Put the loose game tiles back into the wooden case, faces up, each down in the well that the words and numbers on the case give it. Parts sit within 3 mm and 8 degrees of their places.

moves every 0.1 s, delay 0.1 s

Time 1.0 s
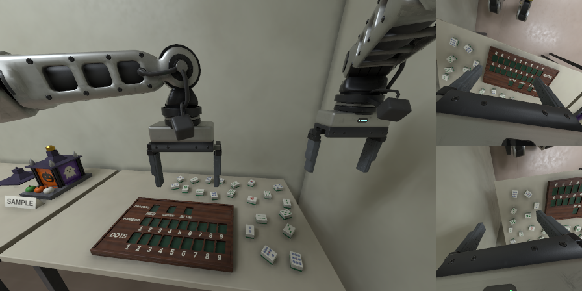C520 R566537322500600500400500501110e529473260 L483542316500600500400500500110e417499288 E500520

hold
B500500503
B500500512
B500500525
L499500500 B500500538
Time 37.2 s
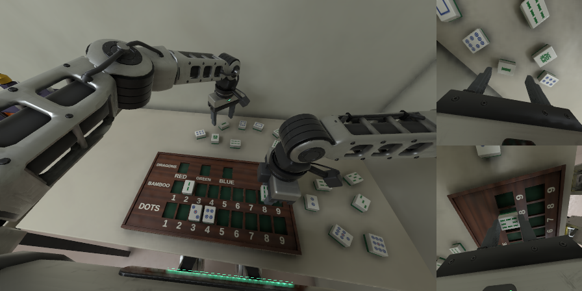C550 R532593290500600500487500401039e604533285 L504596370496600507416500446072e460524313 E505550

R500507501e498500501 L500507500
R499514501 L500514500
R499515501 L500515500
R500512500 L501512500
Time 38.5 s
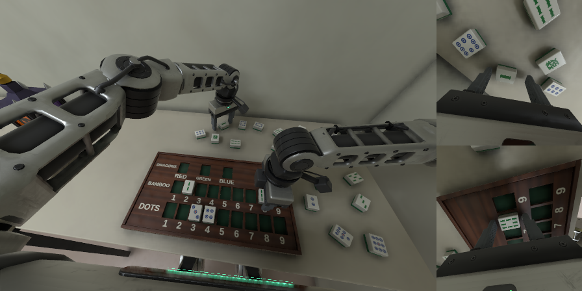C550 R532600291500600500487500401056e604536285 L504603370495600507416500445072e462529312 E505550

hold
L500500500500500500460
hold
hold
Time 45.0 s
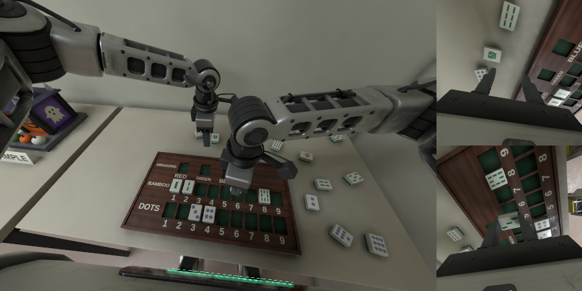C550 R506588295501600500474500403039e578531300 L492592342498600500493499400056e431513313 E505550

R452504504500492501500 L512504521
R459508503500492501500 L510507519501499499500
R471511502501494501500e472502503 L507510513
R482511502501496500500 L505511508
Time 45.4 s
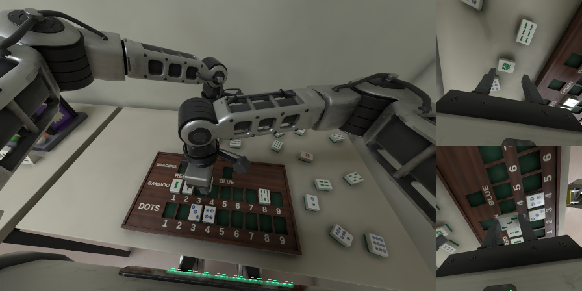C550 R488591296500600500484500401039e560533304 L496594350499600500495500400056e438517314 E505550

R492506501 L502507504
R498502500
hold
hold
R500507501 L500507500
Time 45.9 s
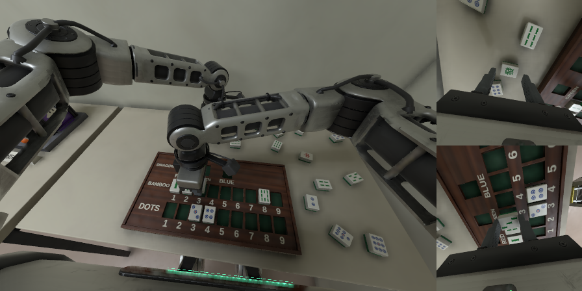C550 R486593297500600500486500401039e558533304 L497596351499600500494500400056e439518314 E505550

R500514501 L500513500500500499500
R500516500 L500515500
R500513500 L500512500
R500509500 L500509500
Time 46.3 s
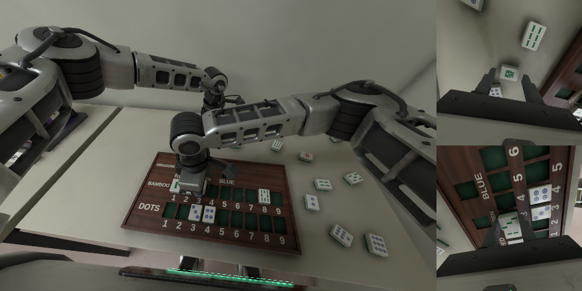C550 R486598297500600500486500401039e558537303 L497601351500600500495500400056e439521315 E505550

R500506500 L500506500
L500503500
L500501500
R500501500500500500517 L499500500500500500474
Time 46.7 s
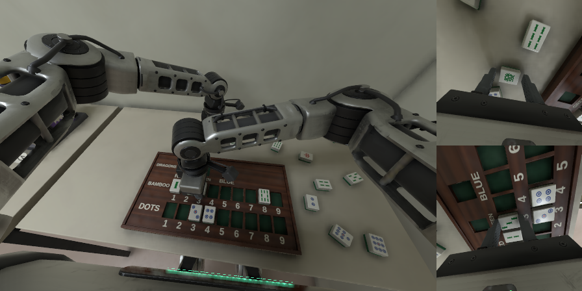C550 R486600297500600500486500401039e557537303 L497603351500600500494500400056e440522315 E505550

hold
L500500500
hold
R500499500 L500498500
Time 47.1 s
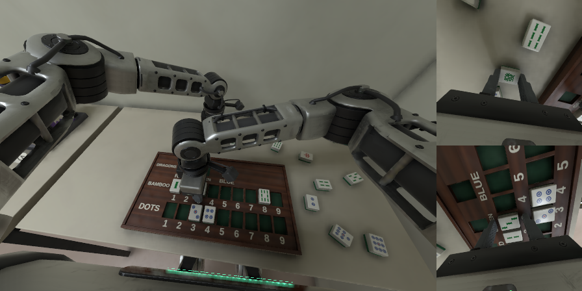C550 R486601297500600500486500401056e558537303 L497603351500600500494500400039e440522315 E505550

R500492500 L500489500
R501485500 L500479500
R506482499500501500500 L500475498e496482498
R512484499 L499476494500501500500
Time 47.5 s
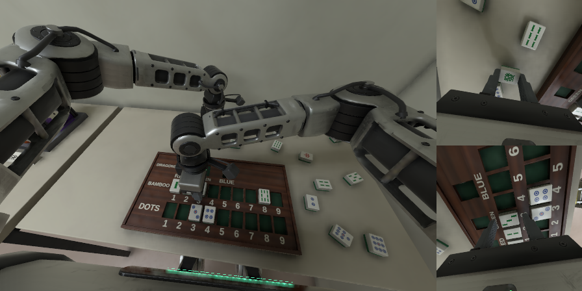C550 R487595297500600500486500401056e559535304 L497596350500600500494500400039e438518314 E505550

R524487497500502500500 L498482489
R535492496 L497488483499501500500
R545495495500501500500 L496493479499502500500
R551497495500501500500 L495496477
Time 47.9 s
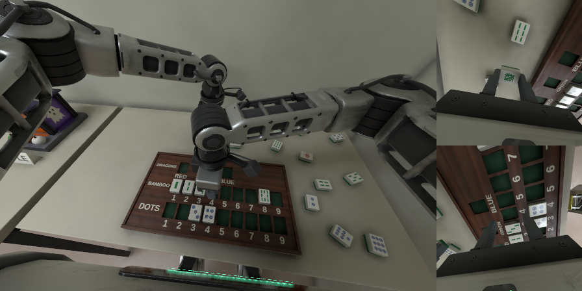C550 R501591295500600500484500401056e573533302 L495590344500600500492500400039e434513313 E505550

R553499494500502500500 L494498475500501500500
R554500494 L494499475500501500500
R554501494499501499500e553492471 L495500475
R553500494499501499500e550492466 L495501476500501500500
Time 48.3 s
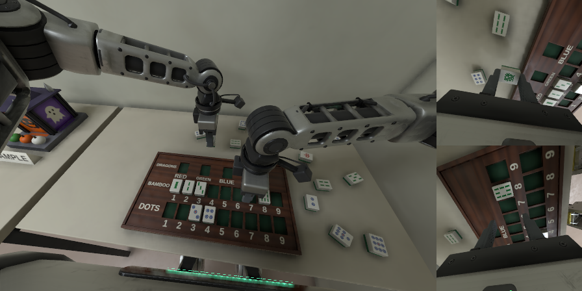C550 R521591293500600501482500402056e591532295 L493590335501600500491500400039e429510312 E505550

R552500494500502500500 L495500476500502501500
R553500494500502500500 L495500475
R554501493 L495501475499501500500
R552502494500501499500 L495501476
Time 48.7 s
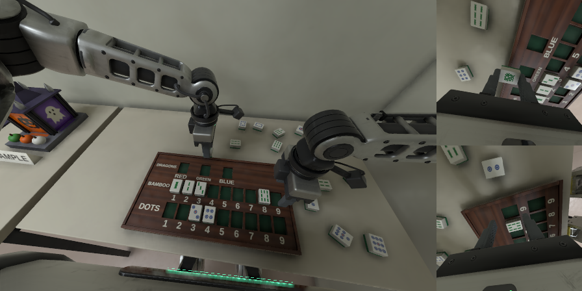C550 R547591290499600500480500402056e617529270 L490590323500600500489500401039e425508310 E505550

R547505495500502499500 L495503478500501500500
R541508496 L496505481500502500500e498496498
R530511497 L497507487
R518512498500501500500 L498507492
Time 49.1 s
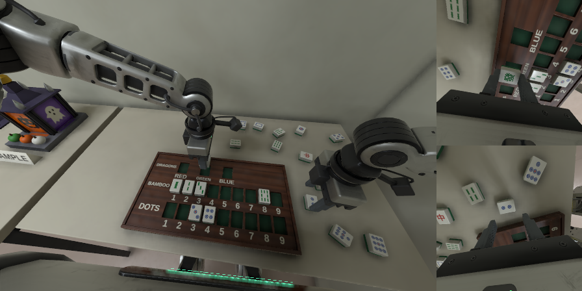C550 R564594288500600500478500402056e626529251 L489592315500600500487500401039e423507310 E505550

R508508499 L499505496
hold
R500500500
hold
R500501500 L500501500
R500507501 L500507500
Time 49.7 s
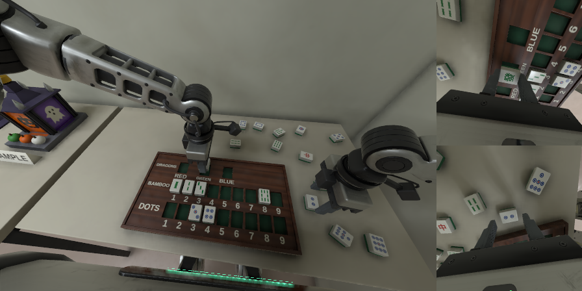C550 R566596287500600500477500403056e626529248 L489593314500600500487500401039e423507310 E505550

R500512501500501500500 L500513500500501500500
R500513500 L500515500
R500512500 L500512500
R500509500 L500509500
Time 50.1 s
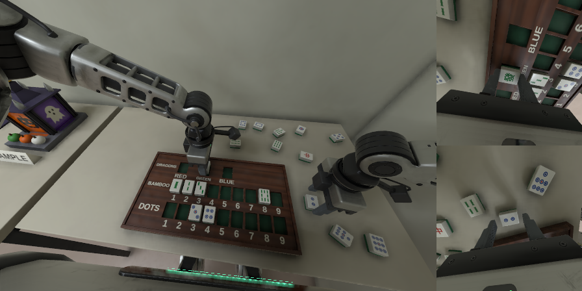C550 R566601287500600500476500403056e626531249 L488598314500600500486500401039e424511311 E505550

R500506500 L500506500
hold
hold
hold
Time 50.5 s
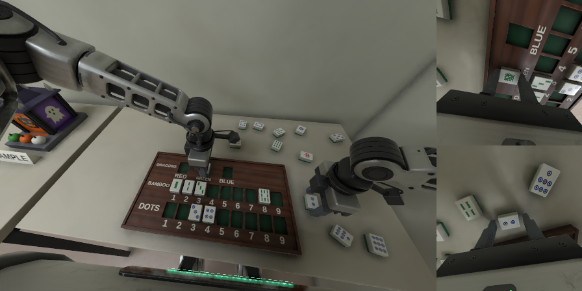C550 R566603287500600500476500403056e626531250 L489600314500600500486500401039e425511311 E505550

R500500500500500500474 L500501500500500500517
hold
hold
hold
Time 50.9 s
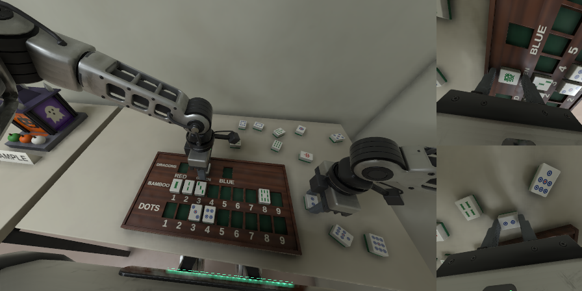C550 R566603287500600500476500403039e626531250 L489600314500600500486500401056e425511311 E505550

R500498500 L500499500
R500488500 L500493500500503500500
R499477500500499500500 L500486500500506500500
R495473499e499490503 L499483502500510500500
R488475499500499499500e498489512 L499484506500514500500
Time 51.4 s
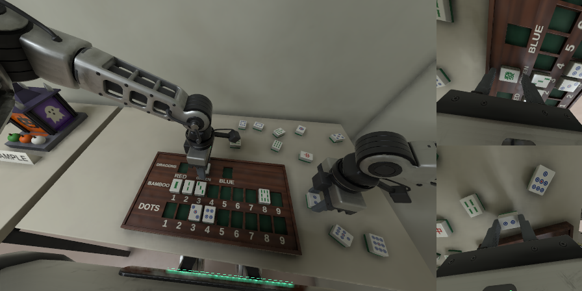C550 R566598287500600500477500403039e626530249 L489598314500600500482500402056e424510311 E505550

R476481499e492495526 L498488512500515500500
R465487497499498500500e486499538 L497492517500515500500
R455493497e477500550 L496495522500515500500
R449496497500499500500 L496498524500515500500
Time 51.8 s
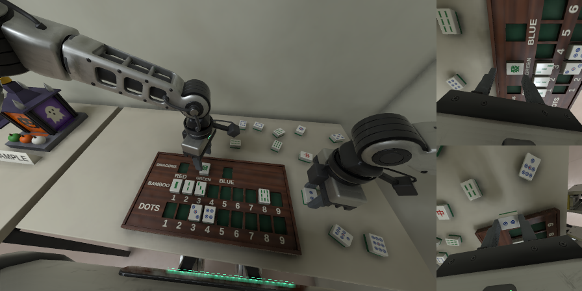C550 R554589286500600500479500402039e620527265 L487592319500600500459500409056e422508310 E505550

R447498497500499500500 L496499525500514500500
R447500496 L495500525500514500500
R446500496500498501500 L495500525500515500500
R446500496 L496500525500515500500
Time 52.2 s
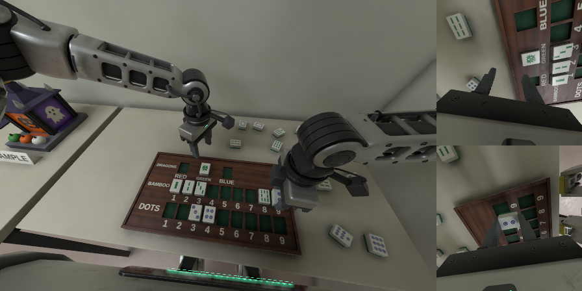C550 R532589285501600500480500402039e600530288 L486592330500600500440500420056e421511310 E505550

R447500496 L496500525500515500500
R447500496500499501500e444501528 L496501525501515500500
R446500496500498501500 L496500526501515500500e505504502
R447499496 L495500525500515500500e507503503
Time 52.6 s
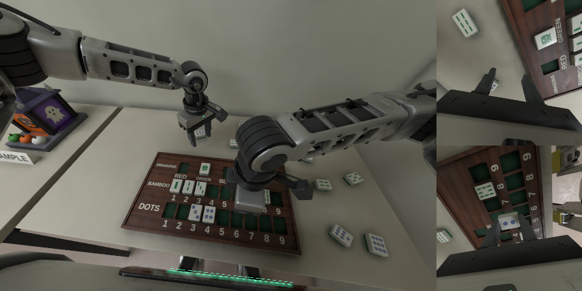C550 R509588284500600500482500402039e575530301 L484591341500600500424500435056e423513311 E505550

R447500496500498500500 L495500525500515500500
R448502496 L496503525500515500500
R452504496500499501500 L497504523501515500500
R459507497500499501500 L497507519501514500500
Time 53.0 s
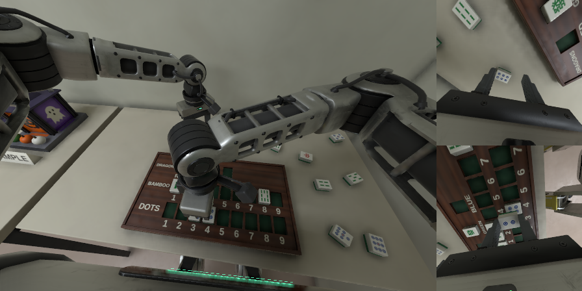C550 R486589282501600500484500401039e552532304 L482592352500600499412500453056e427517312 E505550

R471509498 L497509514501512500500
R482510499501499501500 L498510508500509500500
R493507500 L500506504
L500502501
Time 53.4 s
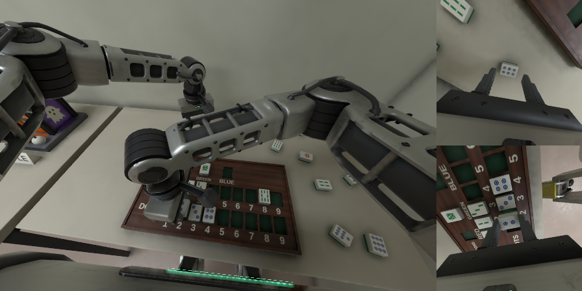C550 R475593281500600500486500401039e543534303 L481596357500600500405500468056e428520313 E505550

hold
R500499500
R500501500
R500507500
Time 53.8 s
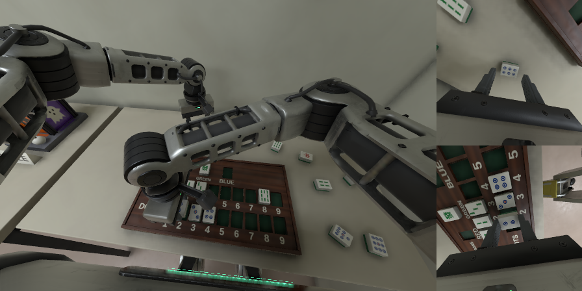C550 R475593281500600500486500401039e544534303 L481596357500600500405500468056e428520313 E505550

R499513500499499500500
R499514500
R500512500
R500509501
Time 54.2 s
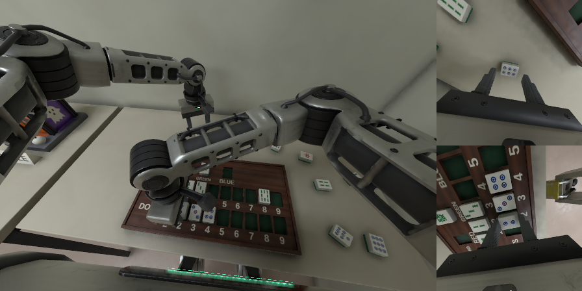C550 R475599281500600499487499401039e544537303 L481596357500600500405500468056e428520313 E505550

R500506501501500500517
hold
R500500500500500500500
hold
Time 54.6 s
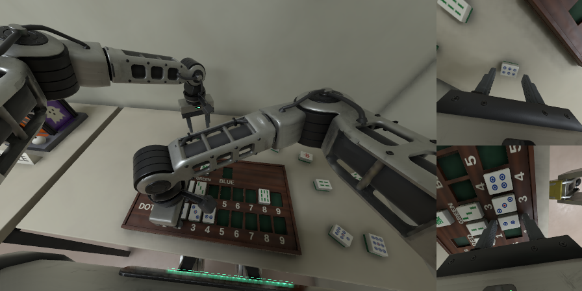C550 R475600281500600500487500401056e543538302 L481596357500600500405500468056e428520313 E505550

R500499500
R500492500500501500500
R501484500500503500500
R505481503500504500500
R510482508500504500500
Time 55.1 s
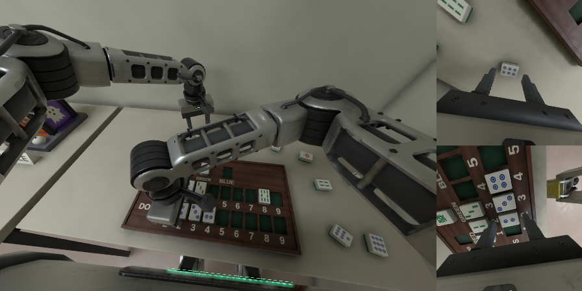C550 R475597281500600500485500401056e544536303 L481596357500600500405500468056e428520313 E505550

R519486514500505500500
R529491521500505499500
R537495526500505500500
R541497530500505500500
